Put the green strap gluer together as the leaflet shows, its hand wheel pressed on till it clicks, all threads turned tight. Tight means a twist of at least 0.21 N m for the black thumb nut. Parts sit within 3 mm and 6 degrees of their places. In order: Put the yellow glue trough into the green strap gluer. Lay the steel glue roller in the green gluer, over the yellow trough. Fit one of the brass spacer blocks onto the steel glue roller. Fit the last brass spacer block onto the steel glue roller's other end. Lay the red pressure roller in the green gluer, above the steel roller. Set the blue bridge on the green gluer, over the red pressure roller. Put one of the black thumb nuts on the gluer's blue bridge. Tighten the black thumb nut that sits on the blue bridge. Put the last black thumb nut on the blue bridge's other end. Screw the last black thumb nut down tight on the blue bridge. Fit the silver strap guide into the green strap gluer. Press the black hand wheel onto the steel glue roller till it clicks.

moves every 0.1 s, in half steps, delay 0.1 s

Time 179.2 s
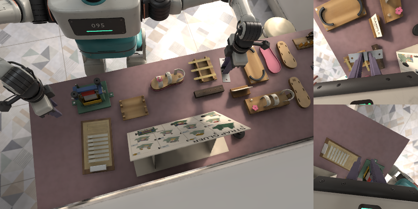C570 R409712312500600501448499586034e352641360 L579724374500600500500500400022e583681445

R462512378498500501500 L376488473501530502500
R467510394 L373488472501532502500
R479508425 L372486474499534502500
R487504454 L372486476499534502500
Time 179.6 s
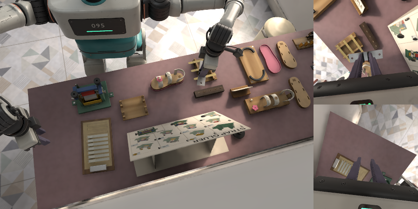C570 R403714291500600501448499586034e358646353 L555722369501600500479500402022e585681434

R492500477 L371486478501532502500
L371486478501532502500e482488367
L371486478499532502500e468480365
L370486482499532502500e453470367
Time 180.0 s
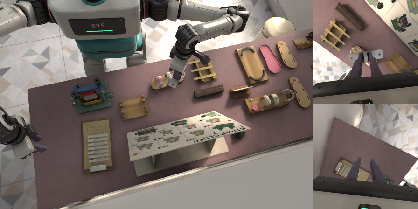C570 R401715287500600500448500586034e361648350 L523718363501600500452500412022e582679400

L369486483499534502500e437450376
L369486485499534502500e424444385
L369486490499532502500e412438398
L369486492499532502500e401444407
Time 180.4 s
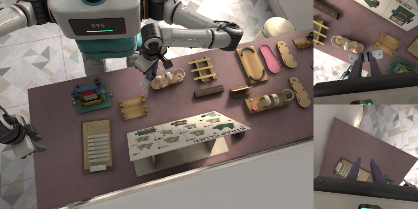C570 R401714287500600500448500586034e361648350 L498716361501600500434500425022e571671379

L370484496499532502500e389456416
L368486500501532502500e380466426
L367486504499532502500
L367486506499532502500
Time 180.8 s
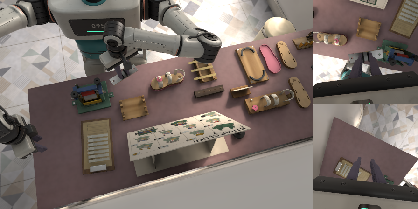C570 R401715287500600500448500586034e361648350 L466713361501600500416501446022e539659357

L369486506499532502500
L372488507499532502500
L386496505499528502500
L405506503499524504500
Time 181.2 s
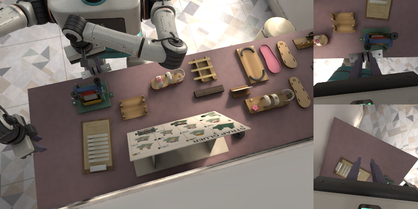C570 R401715287500600500448500586034e361648350 L439711363501600501406501467022e511656351

L439520500499516504500
L467536498e473508498
L486554498499502502500
L497566497
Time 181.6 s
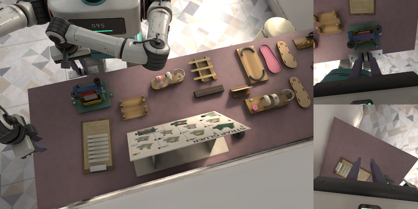C570 R401714287500600500448500586034e361648350 L430718363500600500403500474022e504659350

L501558498500500500500
L500538500
L500516500
hold
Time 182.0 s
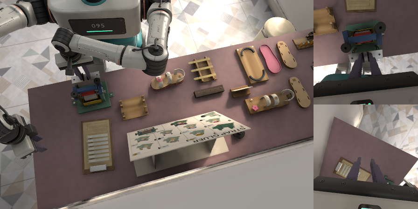C570 R401715287500600500448500586034e361648350 L430728363500600500403500474022e504663349

L501500498
L500500500
L501500498
L503504490
L503508482
